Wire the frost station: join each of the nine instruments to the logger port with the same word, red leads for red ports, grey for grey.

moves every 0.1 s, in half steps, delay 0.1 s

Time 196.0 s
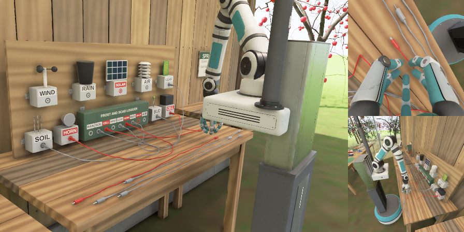C515 R549615630510599513440517422029t500477647i522493646m513518646r487518646l478493646e554457591

R504500502
R516508516
R528518531
R535526539
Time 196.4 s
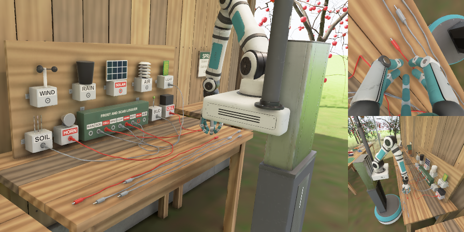C515 R550616631510599513440517422029t500477647i522493646m513518646r487518646l478493646e554458592

R535526539500502500500
R526524528
R516524516
R508520506
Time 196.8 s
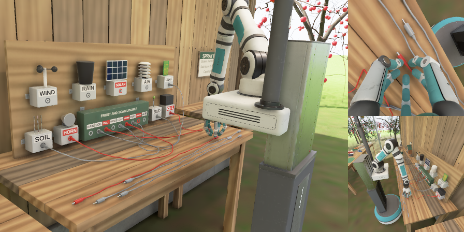C515 R557622639510599513439516422029t500477647i522493646m513518646r487518646l478493646e558464599

R503514500
R500510500
R502508499
R504508499
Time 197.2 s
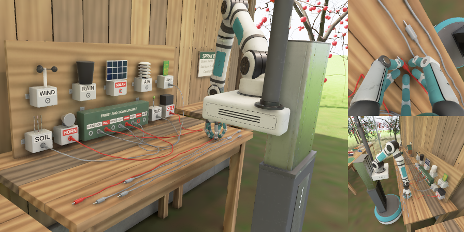C515 R557625640510599513439517423029t500478646i522493646m513518646r487518646l478493646e558466602

R507508502t500498501
R508508504499500498500
R508510504500500497500t500497502i499500500m499499500r501499500l501500500
R508510504505500496500t500500502i496501500m497497500r502496500l504501500
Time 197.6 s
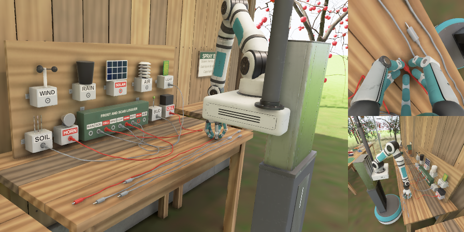C515 R558625641511598514439518423026t500482644i522493646m513518646r487518646l478493646e558467602

R509510505506500495500t500499503
R509510505508500494500i496501500m497496500r503496500l504501500
R509508505508500494500t500497504i496501500m499498500r502498500l504501500
R508508504508500494500t500498504i496502500m500500499r501500499l504501500
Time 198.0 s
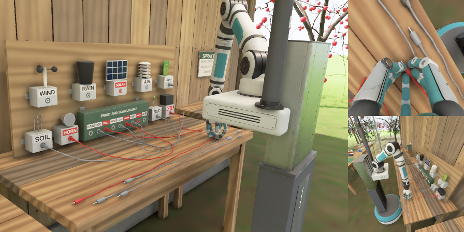C515 R560626643515597519440524424019t500487643i518494646m512516647r487516647l482494646e557468602

R507504505508500494500t500501502i495502500l504501500
R505500503t500502501i495502500l505501500
R504496502502500499500t500503501i495501500l505502500
R504492502t500503501i495501500r501501500l505502500
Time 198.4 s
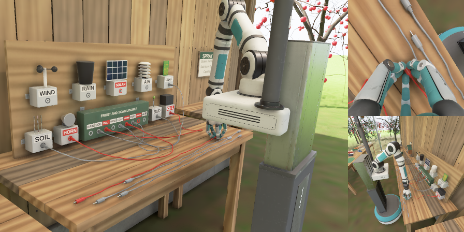C515 R561626644519595524441530425020t500487646i513496647m513516646r487516646l486495647e556468602

R503490500t500504500i494502499l505502499
R502488499t500505500i493502500l506502500
R500486497t500506499i492502501l508502501
R500482497t500506499
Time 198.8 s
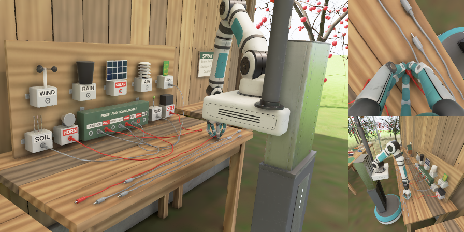C515 R561624645519595524441530425019t500490647i510498648m513517646r487517647l489498648e556467602

R502478499t500512492i481504486m490487492r510487492l518504487
R500468497t500525482i463510470m481474479r519473479l534508469
R499464496t500503499i496498499m501502501r499501501l504498499
R499476496t500502501m503501504r497501504l503497502
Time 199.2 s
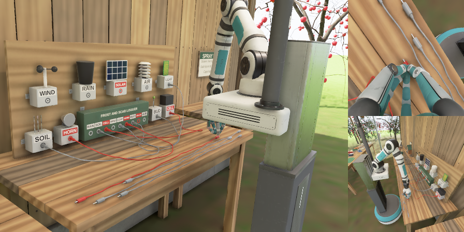C515 R561619644519595524441530425006t500494646i505502647m507512643r494512643l494502647e557463598

Ri497497501m502500503r498500503
Rm499497501r500497501
Rm497495500r502495500
R500496497t500500498i497498498m496493500r504493500l503498498
